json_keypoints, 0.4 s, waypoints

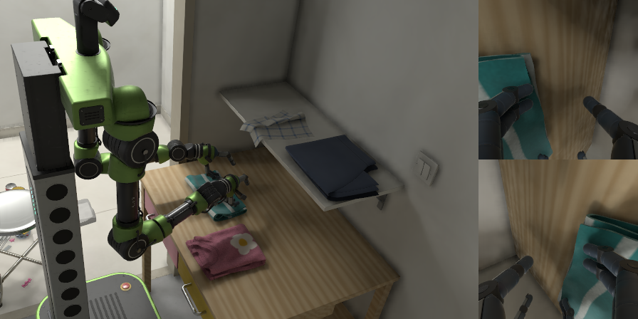R 583 -38 818, 64 31 -70, -66 -23 -71, 69, tips 0 -44 145, 12 42 146, -12 42 147. L 589 122 818, 68 -16 -72, 70 -16 70, 70, tips 0 44 146, 12 -43 146, -12 -43 146. Base. Camera -274 -1381 2104, 43 69 -58, 88 -46 10
{"right": {"points": [506.1, -75.0, 901.9, 612.8, -28.0, 849.2, 553.9, -48.6, 786.2], "thumb": [0.0, -43.6, 145.4], "index": [11.5, 42.3, 146.5], "middle": [-11.5, 42.2, 146.9]}, "left": {"points": [507.8, 141.5, 904.0, 620.5, 114.6, 849.4, 558.1, 129.3, 786.8], "thumb": [0.0, 43.8, 145.7], "index": [11.5, -42.9, 146.5], "middle": [-11.5, -42.8, 146.4]}, "base": [0.0, 0.0, 0.000]}

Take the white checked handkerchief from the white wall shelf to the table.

{"right": {"points": [539.6, -90.7, 906.0, 649.1, -49.8, 854.0, 589.4, -67.2, 790.5], "thumb": [0.0, -43.0, 145.4], "index": [11.5, 41.8, 146.5], "middle": [-11.5, 42.5, 146.9]}, "left": {"points": [539.1, 153.2, 908.1, 652.1, 130.4, 852.0, 588.1, 143.7, 790.0], "thumb": [0.0, 44.1, 145.7], "index": [11.5, -42.7, 146.5], "middle": [-11.5, -43.1, 146.4]}, "base": [0.1, 0.0, 0.000]}
